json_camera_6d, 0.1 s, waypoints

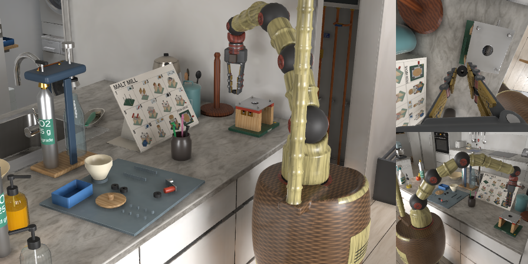R 163 -192 2685, 0 94 35, 93 13 -34, 26. Base. Camera 990, 0 -93 -36
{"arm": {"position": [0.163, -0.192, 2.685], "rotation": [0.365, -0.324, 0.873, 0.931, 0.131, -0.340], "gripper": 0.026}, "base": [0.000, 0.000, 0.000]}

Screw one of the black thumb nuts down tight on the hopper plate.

{"arm": {"position": [0.222, -0.201, 2.737], "rotation": [0.208, -0.351, 0.913, 0.978, 0.076, -0.194], "gripper": 0.016}, "base": [0.000, 0.000, 0.001]}
